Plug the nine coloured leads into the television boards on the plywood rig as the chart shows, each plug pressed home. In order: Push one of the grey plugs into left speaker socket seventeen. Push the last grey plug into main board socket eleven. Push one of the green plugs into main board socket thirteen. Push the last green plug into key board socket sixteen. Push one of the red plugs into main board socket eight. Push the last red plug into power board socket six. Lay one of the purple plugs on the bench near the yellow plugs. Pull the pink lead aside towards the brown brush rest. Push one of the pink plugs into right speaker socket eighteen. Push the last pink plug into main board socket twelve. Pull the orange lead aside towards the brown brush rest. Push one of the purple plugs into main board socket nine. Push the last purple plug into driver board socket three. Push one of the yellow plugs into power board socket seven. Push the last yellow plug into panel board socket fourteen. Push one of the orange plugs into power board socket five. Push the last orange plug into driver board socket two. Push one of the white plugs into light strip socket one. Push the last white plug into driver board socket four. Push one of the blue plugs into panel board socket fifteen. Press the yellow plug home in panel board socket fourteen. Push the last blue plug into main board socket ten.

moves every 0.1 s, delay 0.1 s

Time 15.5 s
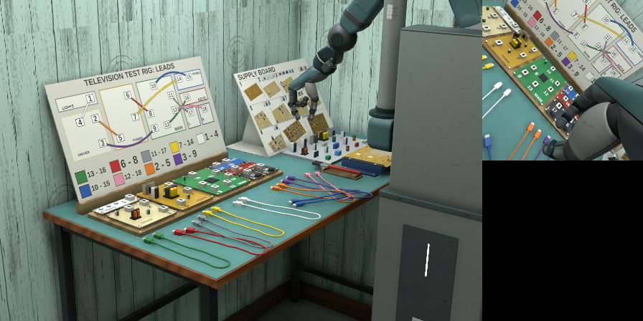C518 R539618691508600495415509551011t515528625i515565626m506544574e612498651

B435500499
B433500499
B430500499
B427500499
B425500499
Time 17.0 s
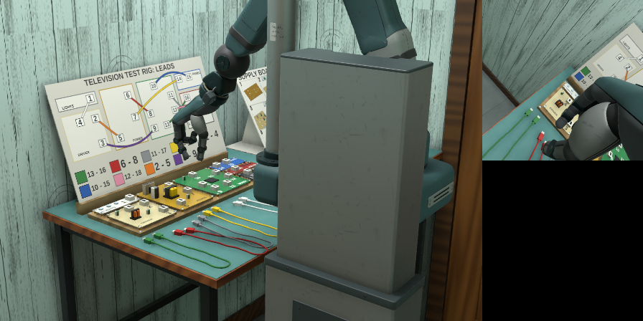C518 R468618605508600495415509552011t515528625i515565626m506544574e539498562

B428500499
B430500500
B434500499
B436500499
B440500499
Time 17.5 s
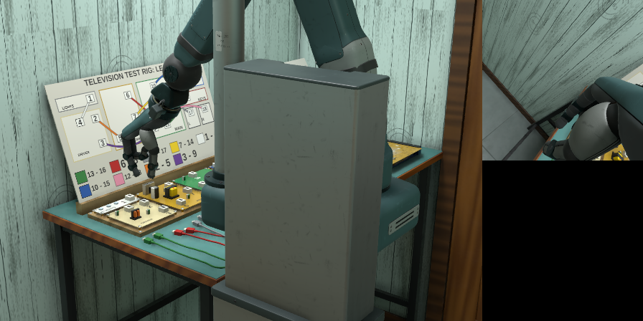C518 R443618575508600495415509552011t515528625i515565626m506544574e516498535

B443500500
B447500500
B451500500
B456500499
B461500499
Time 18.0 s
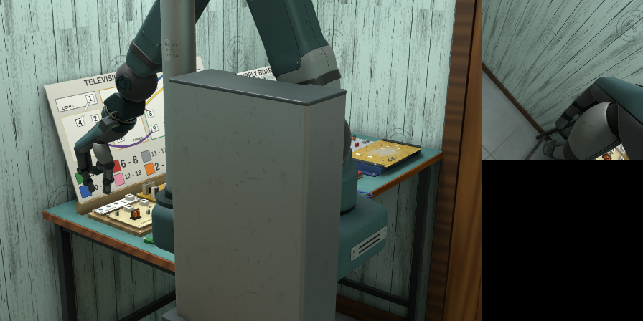C518 R426618555508600495415509552011t515528625i515565626m506544574e499498514

B466500500
B470500500
B475500500
B480500500
B486500500
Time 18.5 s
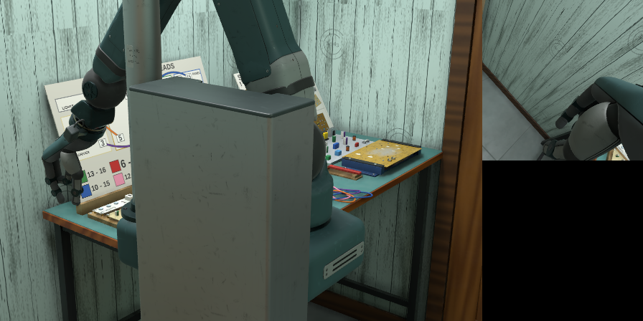C518 R417618544508600495415509552011t515528625i515565626m506544574e490498503

B492500500
hold
hold
R503501504499503501500 B500500500
R514508525496516504500
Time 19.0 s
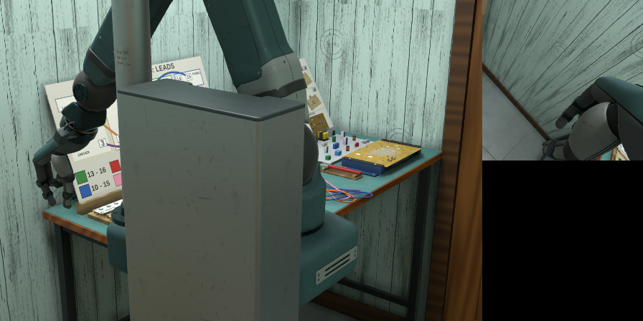C518 R416618543507600495416509553011t515528625i515565626m506544574e489498502

R528516549493530507500
R536522562492537510500
R539522565493538511500
R540522564495537512500
R541522564497536513500
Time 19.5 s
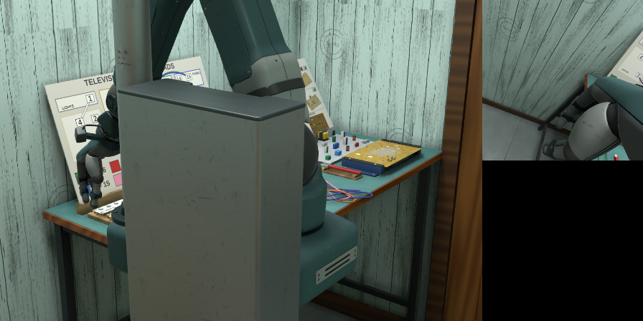C518 R429627567486598485454507589011t515528625i515565626m506544574e487502516

R541523565498534514500
R542523565500532514500
R541522563502530515500
R541522562503528515500
R541523562504526514500
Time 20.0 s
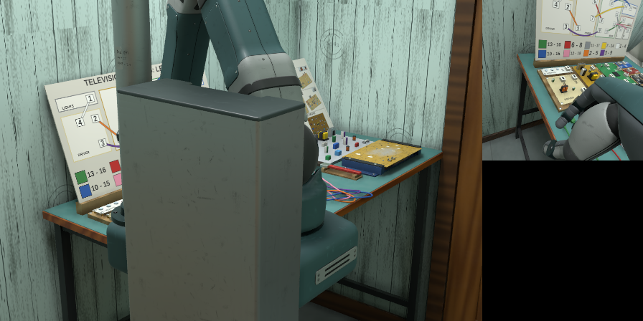C518 R447638598457590499508504600011t515528625i515565626m506544574e489513536

R541524562505524514500
R540523561506522514500
R540523561507521514500
R540523561509519514500
R539524560509518513500
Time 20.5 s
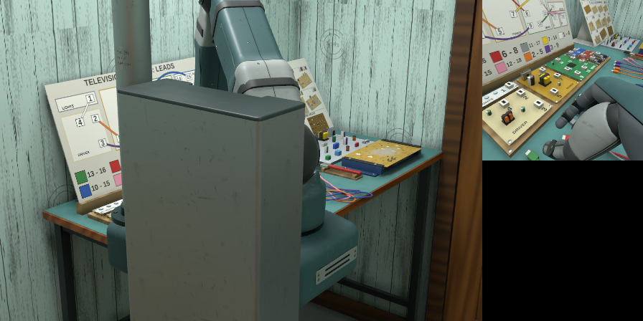C518 R466649630441576528545503589011t515528625i515565626m506544574e496532556

R537524557509515512500
R534524552509513511500
R530526544509511509500
R524525535507508507500
R515516520
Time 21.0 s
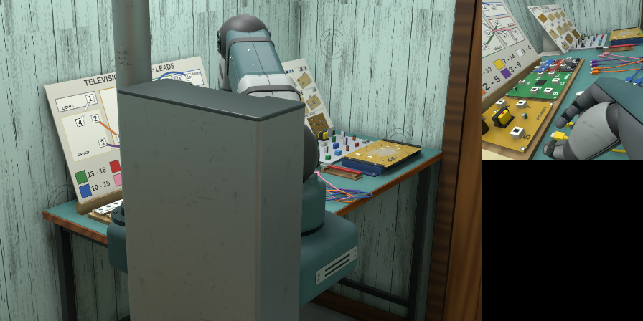C518 R482663658437557553565501576011t515528625i515565626m506544574e503556568

R508506507502502501500
hold
hold
hold
hold
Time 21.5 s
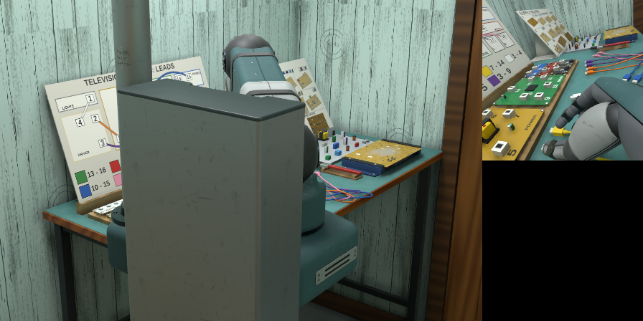C518 R484664660438556555566500575011t515528625i515565626m506544574e503558569

R501499501
hold
hold
R500500501
hold
hold
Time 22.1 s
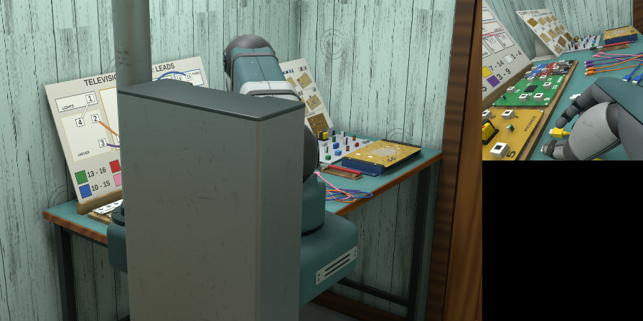C518 R484664660438556555566500575011t515528625i515565626m506544574e504559569

R492507493500499500500
R484515487500497500500
R483520487500497500500
R488519492500498500500
R494517496
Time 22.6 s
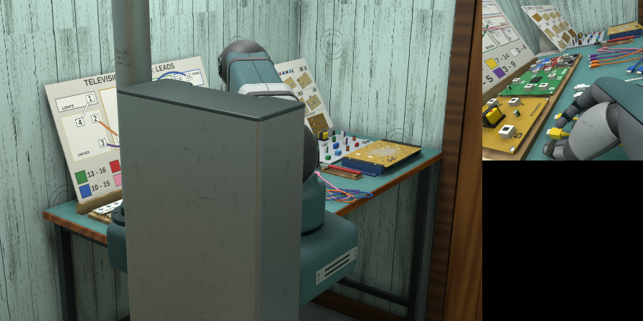C518 R479670656436556553564500577011t515528625i515565626m506544574e501563570

R498515497
R499509499
hold
hold
hold
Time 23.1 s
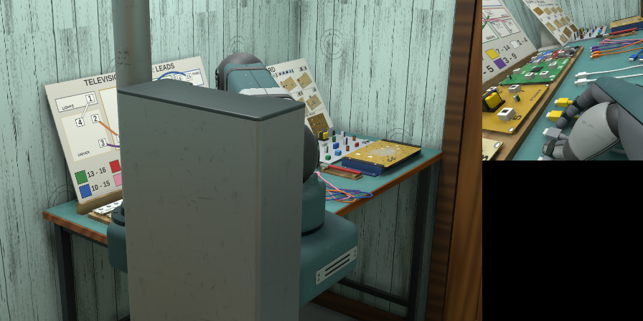C518 R478675656436556552563500577011t516528625i515565626m506544574e500567570

R501501500t499507500i500495500
R501502500
Rt499508500i500494500
Rt499507499i501494500
Rt499507499i501494500
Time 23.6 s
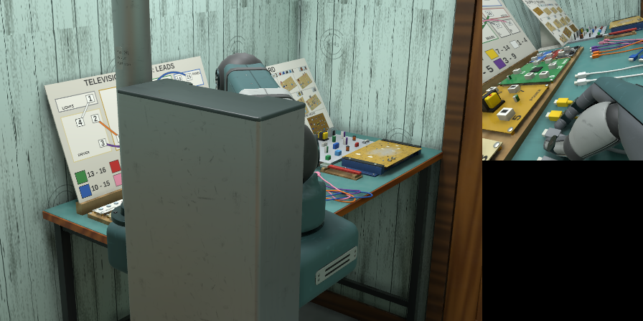C518 R478675656436556553563500577003t516534625i515561626m506544574e500567570

Rt499507497i501493497m500500499
Rt500514495i502487495m500500497
R499495500t501519492i503482492
R500486500m500500497
R500478500t501514495i502486495m500500497
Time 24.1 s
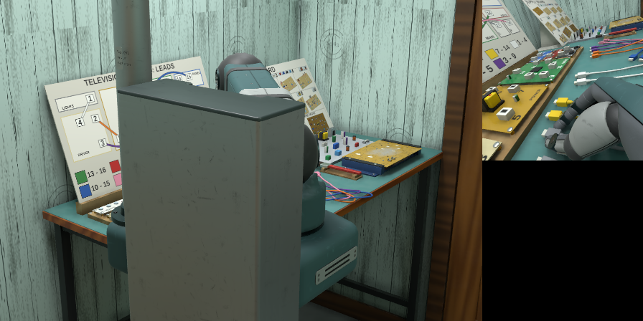C518 R478674656436556552563500577000t516536624i516559626m506544572e500565570

R500477500t500508498i501491497m500500497
R500483500i501492497m500500497
Rm500500497
Rm500500497
R499499500m500500497
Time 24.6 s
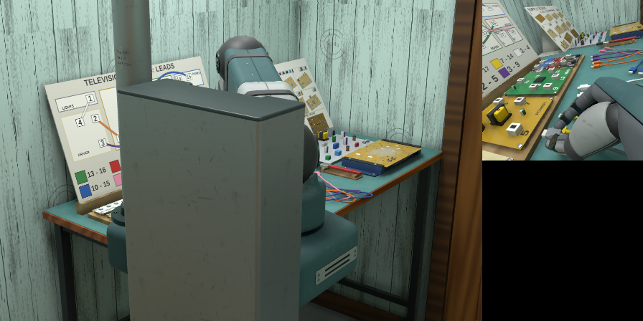C518 R478666656436556552563500577001t516535625i516560625m507544567e500559569

hold
R498478500496497495500t501509498m500500497
R497448500491493487500
R496426499488489481500t502510497i501490497m500501498
R496421497487487480500t502512496i501489497
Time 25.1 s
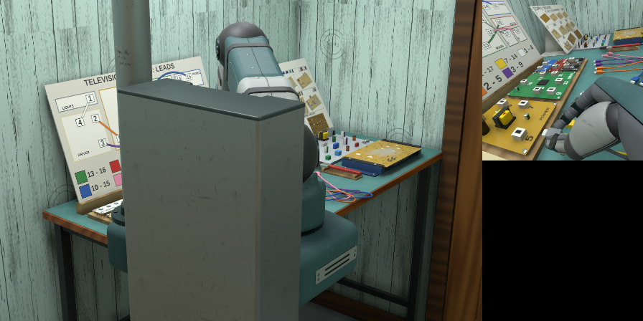C518 R477653656440567544559499581001t516535625i516560625m507544563e501540562

R495423498488485479500t502513495i502487496
R494424499489482478500t502514495i503485495
R494425498490479477500t502515495i503483494
R494426498492476477500t502516494i503482493
R493429498494473476500i502482493
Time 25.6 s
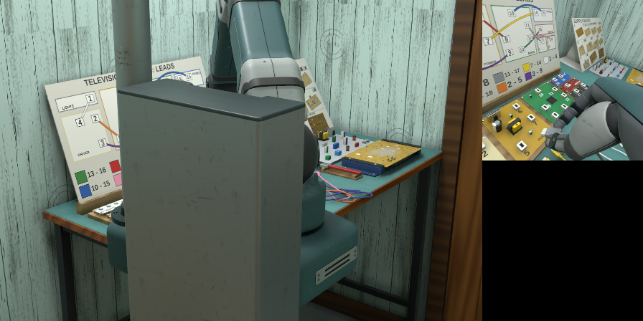C518 R476616653462591513531499595001t517536624i517560626m507545563e502517545

R492433498496471476500
R492438497499469476500
R492442496502468477500
R493446495505468478500i502483494
R493449494507468478500
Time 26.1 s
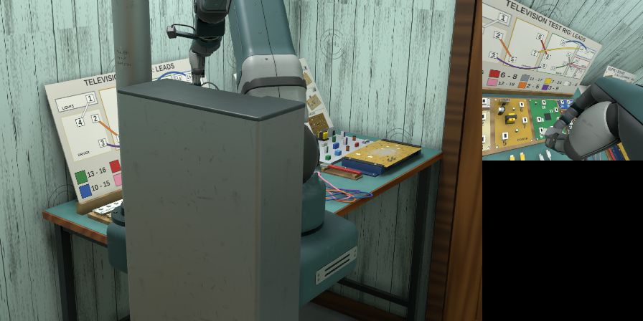C518 R474584652501600501478499598001t517536624i516560626m507545563e501512538

R493450493509469479500t502512496i502486495
R494450493511471480500t501507498i501491497
R495451492513473482500
R496452492515476483500
R498466494511484488500t500508498
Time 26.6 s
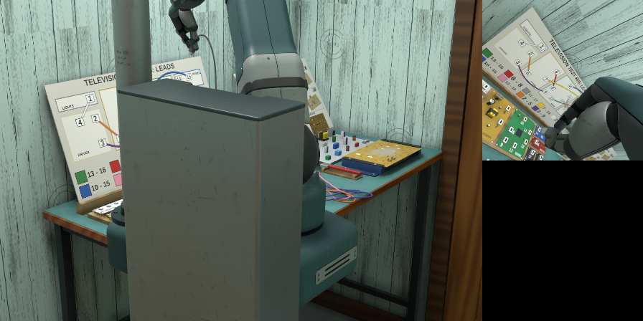C518 R472558649529591528432499573002t517536625i516560626m507545563e501505529

R499484498505493495500
R500498500501498499500
R500501501
hold
hold
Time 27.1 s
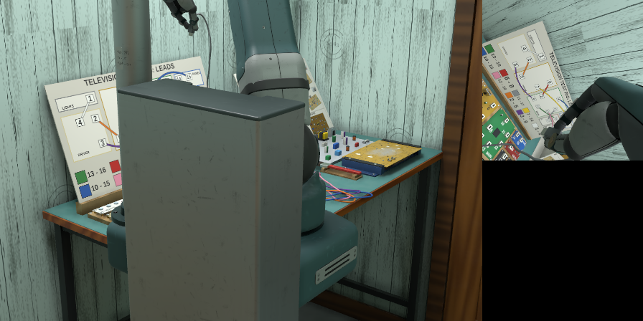C518 R472551649533586538425500566002t517535625i516560625m507545563e502504527

R500500500
hold
R500500500500500500500
hold
hold
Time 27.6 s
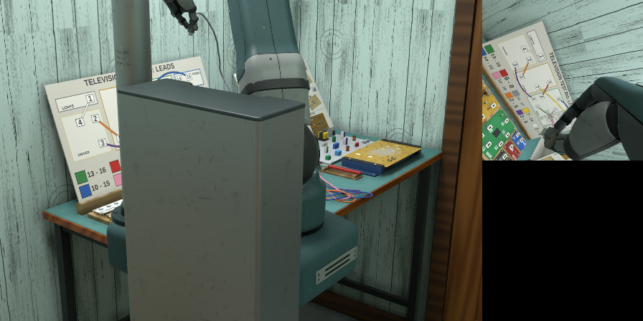C518 R472551649533586538425500566002t517535625i516560625m507545563e502504527

hold
hold
hold
hold
hold
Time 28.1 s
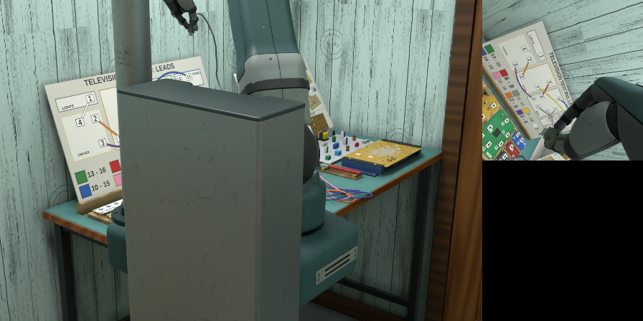C518 R472551649533586538425500566002t517535625i516560625m507545563e502504527

hold
hold
hold
hold
hold
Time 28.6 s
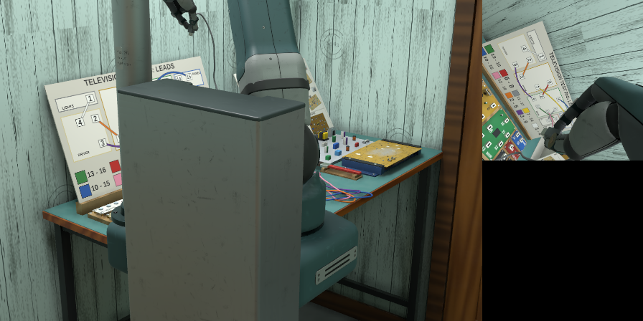C518 R472551649533586538425500566002t517535625i516560625m507545563e502504527

hold
hold
hold
hold
hold
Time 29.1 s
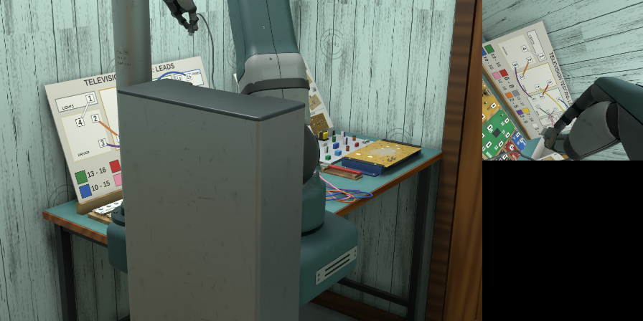C518 R472551649533586538425500566002t517535625i516560625m507545563e502504527

Rt499508497
hold
hold
hold
hold
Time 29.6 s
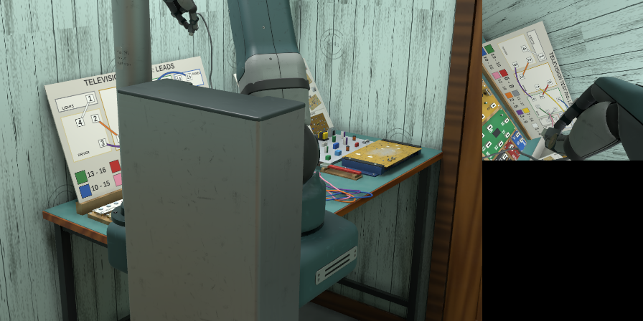C518 R472551649533586538425500566002t516535624i516559625m507545563e502504527

hold
hold
hold
hold
hold
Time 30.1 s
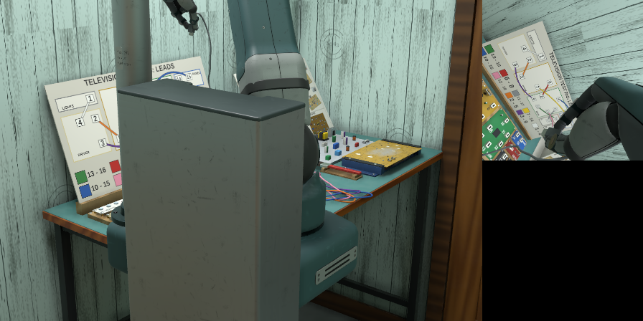C518 R472551649533586538425500566002t516535624i516559625m507545563e502504527

hold
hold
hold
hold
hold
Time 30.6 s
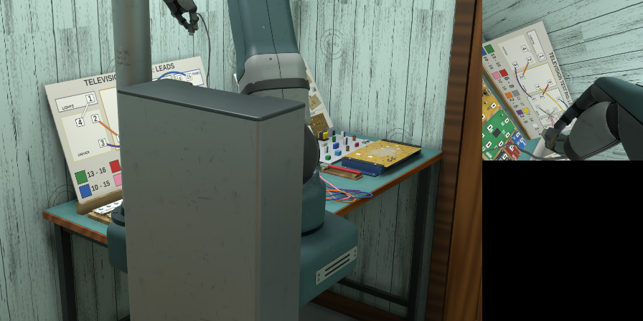C518 R472551649533586538425500566002t516535624i516559625m507545563e502504527

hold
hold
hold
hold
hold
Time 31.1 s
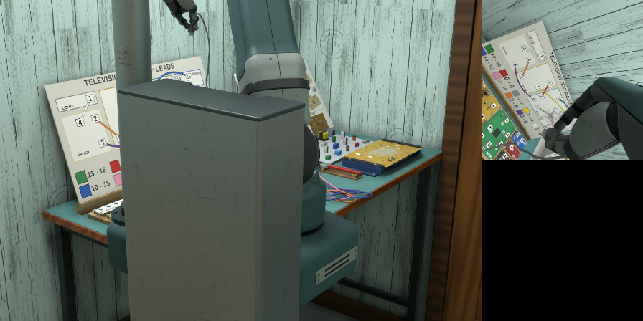C518 R472551649533586538425500566002t516535624i516559625m507545563e502504527

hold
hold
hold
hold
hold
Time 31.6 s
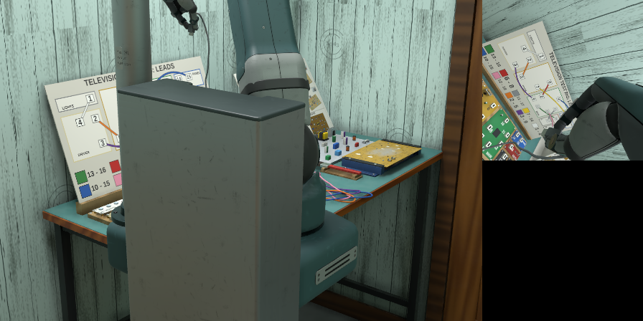C518 R472551649533586538425500566002t516535624i516559625m507545563e502504527

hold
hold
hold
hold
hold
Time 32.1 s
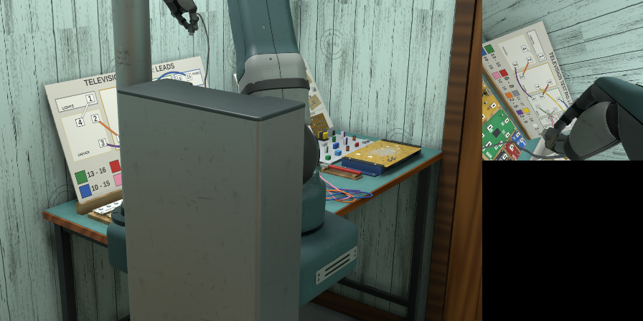C518 R472551649533586538425500566002t516535624i516559625m507545563e502504527

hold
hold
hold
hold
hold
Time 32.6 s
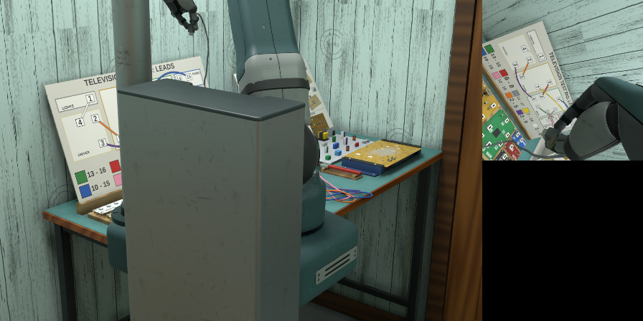C518 R472551649533586538425500566002t516535624i516559625m507545563e502504527

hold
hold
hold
Rt501508498
hold
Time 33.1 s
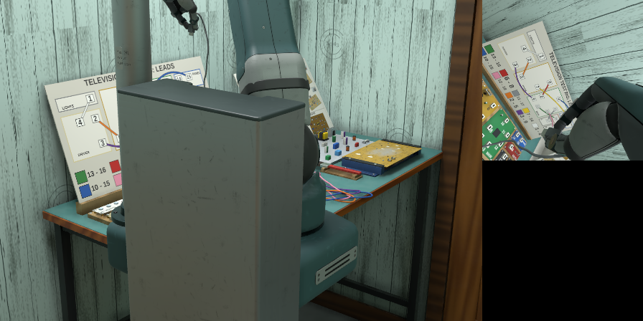C518 R472551649533586538425500566002t516535624i516559625m507545563e502504527

hold
hold
hold
hold
hold
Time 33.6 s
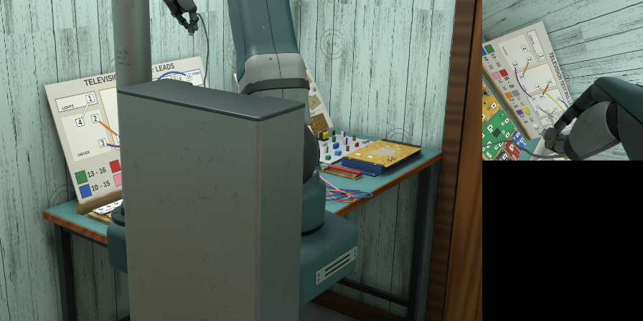C518 R472551649533586538425500566002t516535624i516559625m507545563e502504527

hold
hold
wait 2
B501500500
B505500500
B512500500
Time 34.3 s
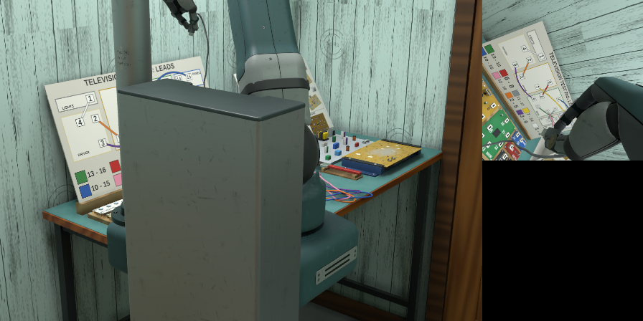C518 R472551649533586538425500566002t516535624i516559625m507545563e502504527

B521500500
B529500500
B536500501
B543500501
B550500501
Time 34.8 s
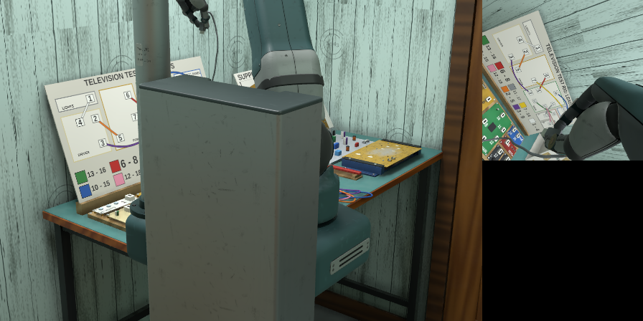C518 R480551659533586538425500566002t516535624i516559625m507545563e512504539

B556500501
B561500501
B565500501
B569500501
B572500501
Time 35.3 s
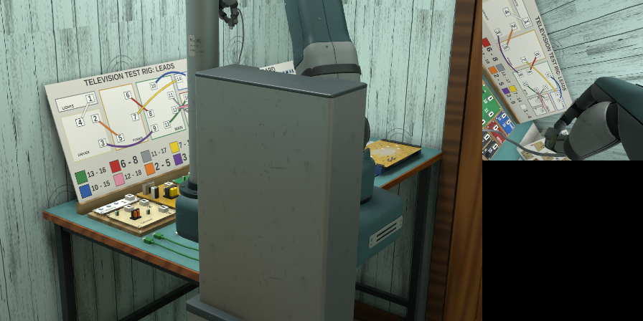C518 R499551682533586538424500565002t516535624i516559625m507545563e532504563

B574500501
B575500501
B576500501
B575500501
B573500501
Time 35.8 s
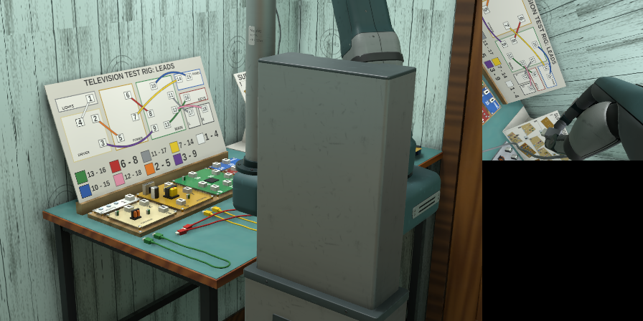C518 R523551712533586538424500565002t516535624i516559625m507545563e557504593

R500499499 B571500501
B567500502
B563500501
B558500501
B552500501
